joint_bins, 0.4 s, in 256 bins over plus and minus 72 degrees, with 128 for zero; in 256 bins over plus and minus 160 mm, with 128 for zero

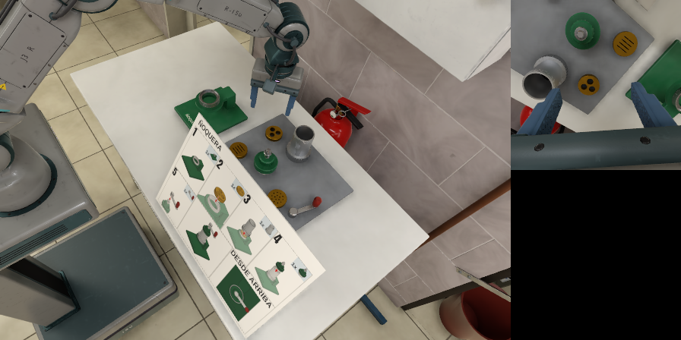R joints 7 42 -16 77 11 64 -65, 638 -171 213, -1 0 -100, -65 76 1, 78. Torso joints 573. Base. Camera 218 -567 841, 37 36 -85, 80 -60 9

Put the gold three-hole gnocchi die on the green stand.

129 149 136 111 125 124 111 174 128 128 128 128
